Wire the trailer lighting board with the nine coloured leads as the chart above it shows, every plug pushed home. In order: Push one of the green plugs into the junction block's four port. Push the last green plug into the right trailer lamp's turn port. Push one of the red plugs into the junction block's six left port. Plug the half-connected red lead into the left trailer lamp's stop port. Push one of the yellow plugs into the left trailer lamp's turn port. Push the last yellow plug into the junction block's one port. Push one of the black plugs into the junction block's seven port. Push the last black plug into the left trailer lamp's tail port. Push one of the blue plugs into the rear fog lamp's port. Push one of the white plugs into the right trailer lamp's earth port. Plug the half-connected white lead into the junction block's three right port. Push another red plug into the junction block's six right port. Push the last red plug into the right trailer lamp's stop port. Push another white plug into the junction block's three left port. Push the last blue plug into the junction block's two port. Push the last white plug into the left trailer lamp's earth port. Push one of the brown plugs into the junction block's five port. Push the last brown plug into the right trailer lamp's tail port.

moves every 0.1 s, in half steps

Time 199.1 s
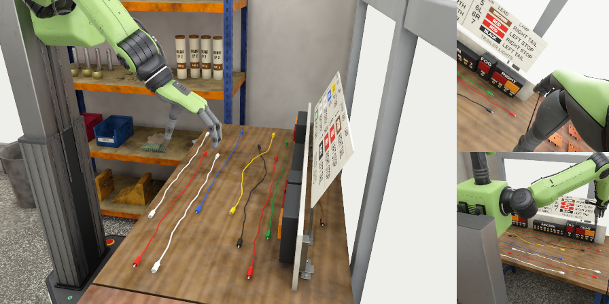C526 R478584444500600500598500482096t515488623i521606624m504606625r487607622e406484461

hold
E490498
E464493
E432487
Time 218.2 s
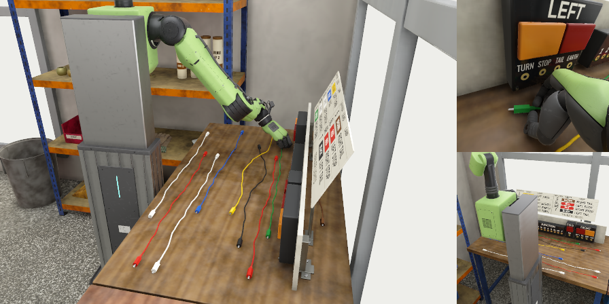C526 R564674624536590522552500415001t518535605i518559607m506544573r490540565e508609570

Rt500506497i501493497m500500497r500500497
R500500500t500504498i501495498
Rt500503499m500500497r500500497
Ri500498500m500500497r500500497
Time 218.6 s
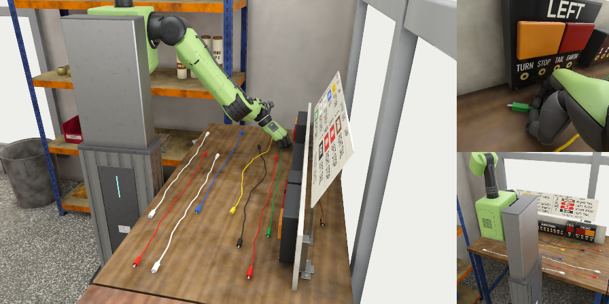C526 R564674624536591522552500415000t518538604i519556605m506544570r490540562e508609569

Rm500500497
Rt500503499i500497500m500500497r500500497
Ri501497499m500500497r500501497
R500500500t501504499i501496499m500500497
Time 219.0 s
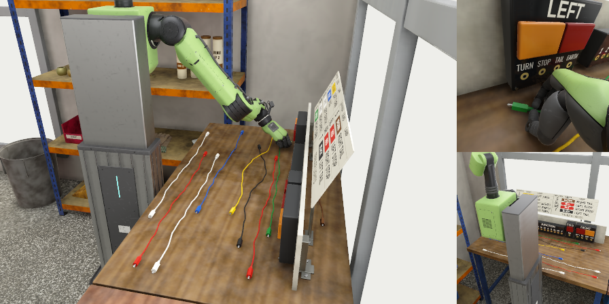C526 R564674624536591522552500415000t517538605i519555606m507544566r490541558e508609569

Rm500500497r500501498
Rm500501498r500501498
Rt500505498m500501498
Rr500501499
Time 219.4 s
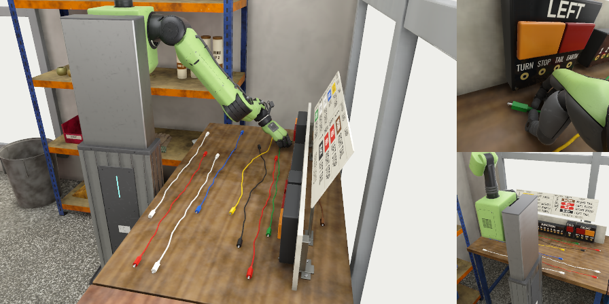C526 R564674624536591522552500415000t518538606i519555607m507545563r490542556e508609569

R500498500i500496498
R497482502499500498500
R492462503498502494500
R481438504499502491500
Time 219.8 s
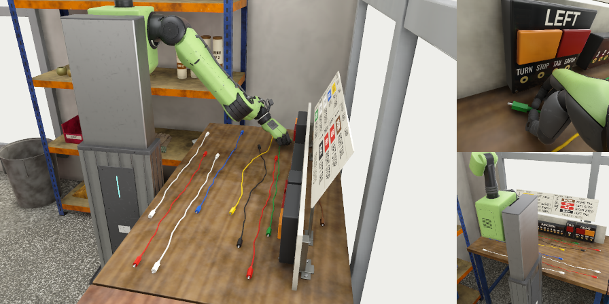C526 R563671624538590521552498414000t517539606i519555607m507545563r490543556e509608569

R467424506499502491500
R446426511503498493500t501505497i501495498
R429438513504494499500t501507496i501494497
R420458515508492504500t501508496i501493497
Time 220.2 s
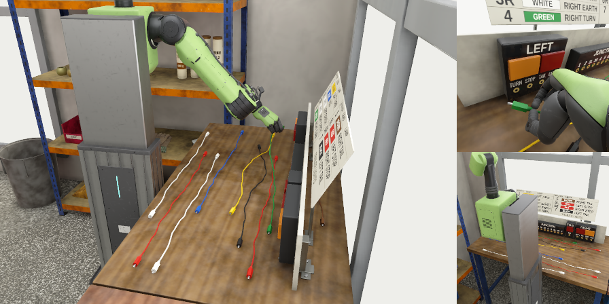C526 R553656626542588523553497415000t517539606i519554607m507545562r490543556e511605565

R420476515510492508500t502509495i502492496
R435490511509492509500t502511494i502490495
R452498509506494508500t502512493i502490494
R475502506503496505500i501489494
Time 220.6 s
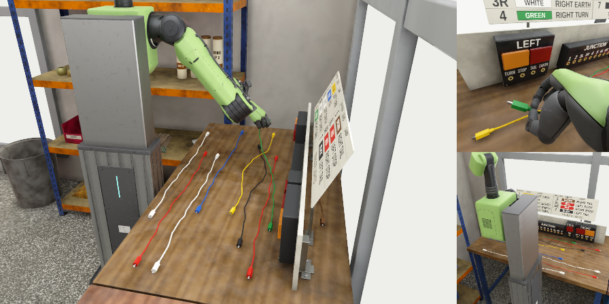C526 R539652628535588531557505418000t518539606i520554607m507545562r490543556e507607562

Rt502512493
hold
hold
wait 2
R498500501
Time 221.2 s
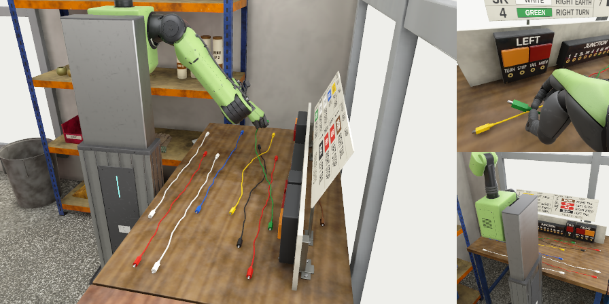C526 R538653629534589531558506419000t517539606i519553607m507545562r490543556e507608562

hold
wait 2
B498500497
B492500488
B484500475
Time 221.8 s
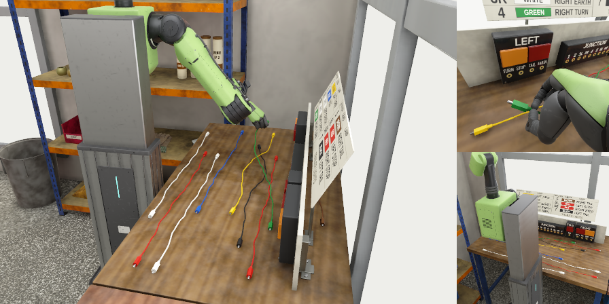C526 R538653627535589531557506418000t517539606i519553607m507545562r490543556e506608559

B475501460
R500498493 B468502448
B461502438
B457503432
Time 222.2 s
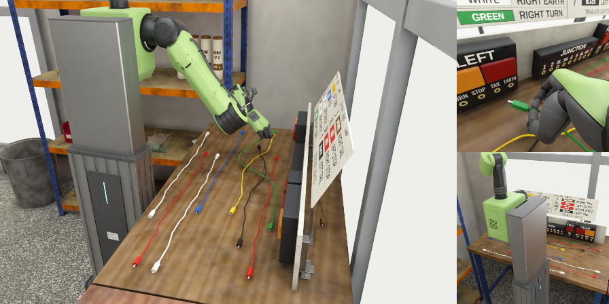C526 R541653595539589526545506411000t517539606i519553607m507545562r490543556e500608533

B454503426
B452504424
B451503424
B452503426
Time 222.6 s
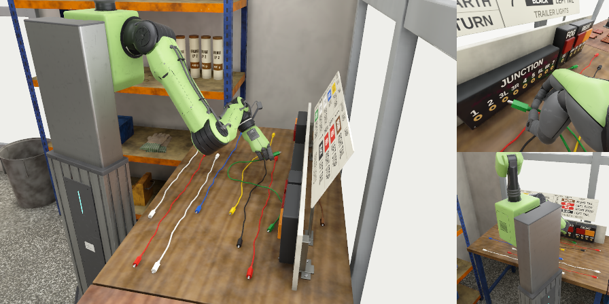C526 R537653545543589517524506403000t517539606i519553607m507545562r490543556e484608495

B456503430
B461503437
B466502448
B473501460
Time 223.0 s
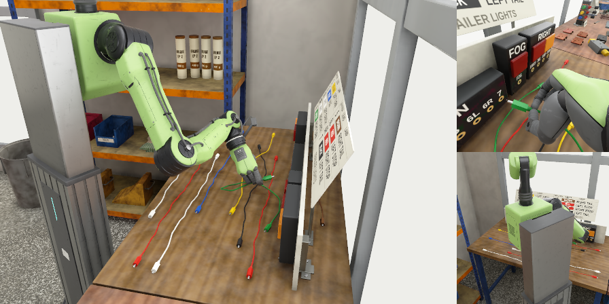C526 R525653505546588508505507400000t517539606i519553607m507545562r490543556e463608465

B482501472
B490501483
R504500506
hold
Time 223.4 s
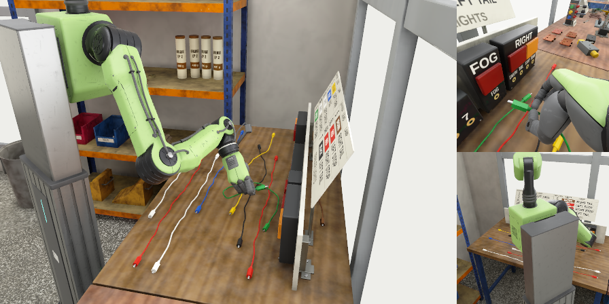C526 R519653493546588506499507400000t517539606i519553607m507545562r490543556e455608457

hold
hold
hold
hold
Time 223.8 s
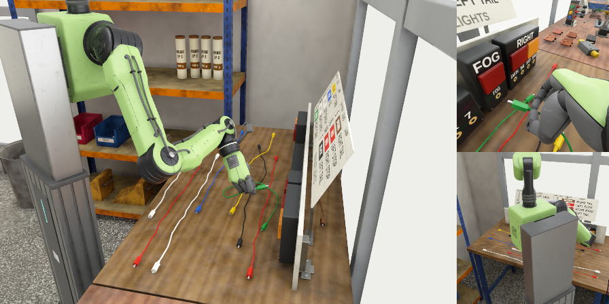C526 R520653494546589506499507400000t517539606i519553607m507545562r490543556e456608458

hold
hold
R504500520506504500500
R508498543513508500500
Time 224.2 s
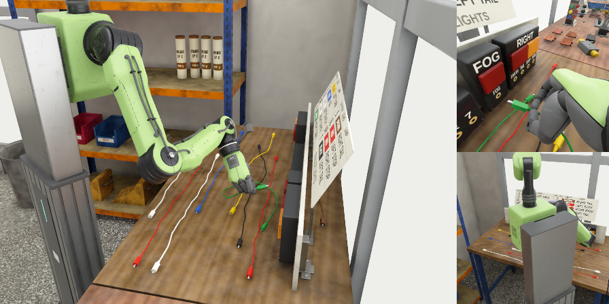C526 R520653495546588506498508400000t517539606i519553607m507545562r490543556e456609459

R514500570522510499500
R520502589528510499500
R524504601529512502500
R527506605528512505500
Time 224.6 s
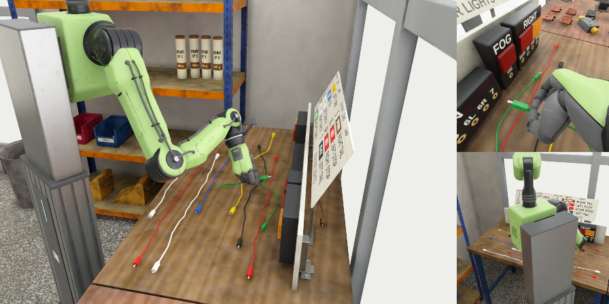C526 R524653513547586518490526404000t517539606i519553607m507545562r490543556e458617474

R534512605525512509500
R537520600521514512500
R543534583513516517500
R542546561506516519500
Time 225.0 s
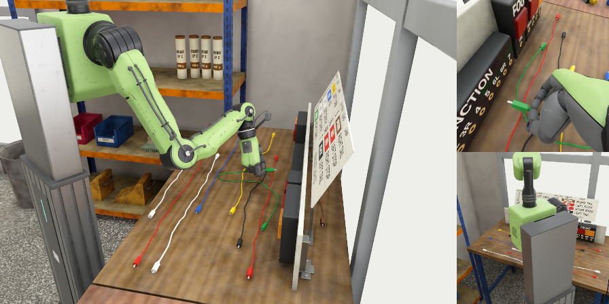C526 R532657534542587526477538410000t517539606i519553607m507545562r490543556e464620497

R532542535500512517500
R521532512498508512500
R508516501498504506500
R503506499
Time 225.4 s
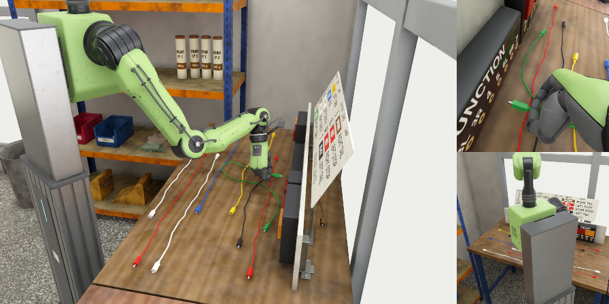C526 R537665538535591523468535412000t517539606i519553607m507545562r490543556e469617507

R500500500500500500500
hold
hold
hold
hold
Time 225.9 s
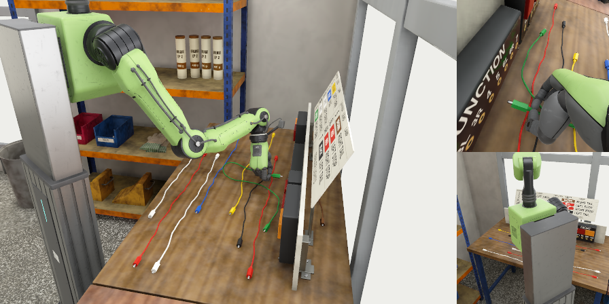C526 R537665538535591523468535412000t517539606i519553607m507545562r490543556e469617507

R517500495497496501500
R533500490497492501500
R535498491497492501500
R523500493
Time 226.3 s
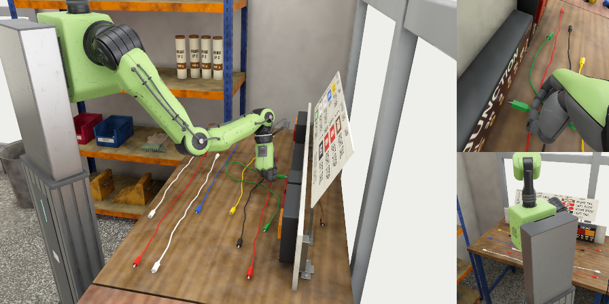C526 R542665537533592523471533410000t517539606i519553607m507545562r490543556e473615508

R516498497
R512498496
hold
hold
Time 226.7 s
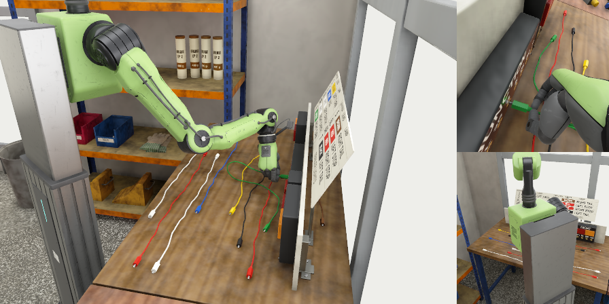C526 R544665536533592523472533410000t517539606i519553607m507545562r490543556e474614509

R507500498
hold
hold
hold
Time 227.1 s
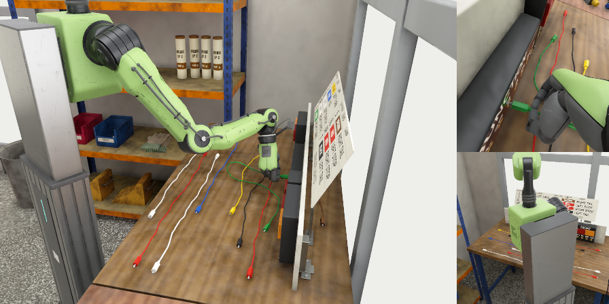C526 R544665536533592523472533410000t517539606i519553607m507545562r490543556e474614508

R511498498
R520498496
R525496494501500498500
R527498495
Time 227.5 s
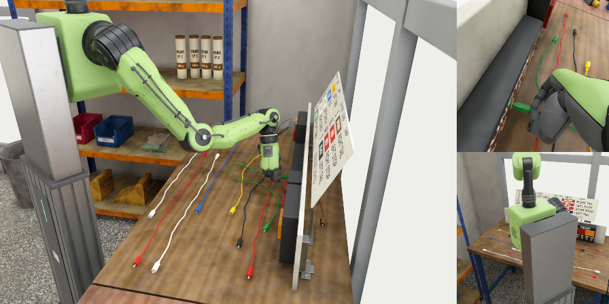C526 R546664535533592523472532410000t515539606i519554607m507545562r490543556e476613509

R525498496
hold
hold
hold
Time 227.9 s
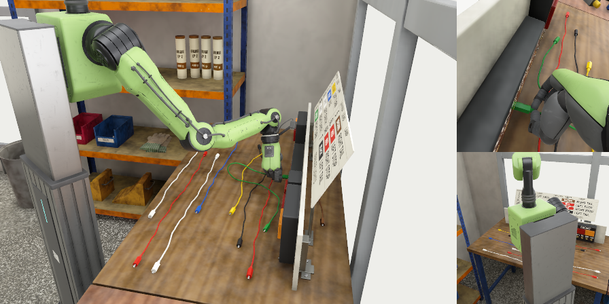C526 R547664535533592522472532410000t514539606i519554608m507545562r490543556e476613509

R509500499
R503502503500500500500t505513493
R501504503t505509495i502493495m500500502r500500502
R499502504t504501498i500500498m500499507r500498506
